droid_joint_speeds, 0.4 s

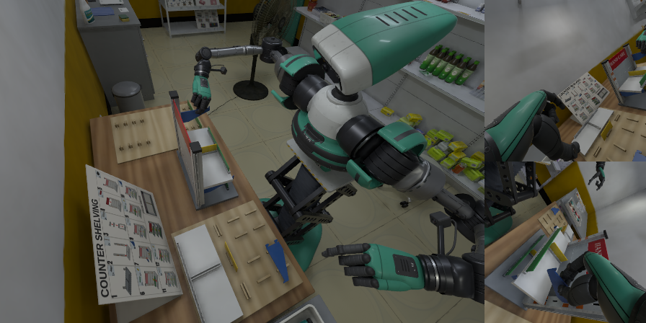R joints 105 110 -96 115 127 -68 -96, 373 -396 989, 40 2 -92, 5 100 5, 0, tips 15 39 124, 23 51 125, 7 52 124, -10 43 56, -22 41 51. L joints 123 137 -94 135 -49 61 146, 307 348 1097, 34 -41 -85, -75 43 -50, 47, tips 15 -5 123, 15 -89 124, 6 -43 74, -10 -40 66, -22 -39 59. Torso joints 249. Base. Camera 610 374 1582, -36 -56 -75, -89 45 9

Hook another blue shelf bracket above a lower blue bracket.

[-0.01, -0.03, 0.00, -0.02, 0.00, -0.01, 0.01, 1.00, -0.002, -0.006, 0.004, 0.000, 0.005, 0.003, 0.000, 0.000, 0.000, 0.000, 0.000, 0.000, 0.000, 0.000, 0.000, 0.00, 0.00, 0.00, 0.00, 0.00, 0.00, 0.00, 0.51, 0.000, 0.000, 0.000, 0.000, 0.000, 0.000, 0.000, 0.000, 0.000, 0.000, 0.000, 0.000, 0.000, 0.000, 0.000, 0.000, 0.000, 0.000, 0.000]
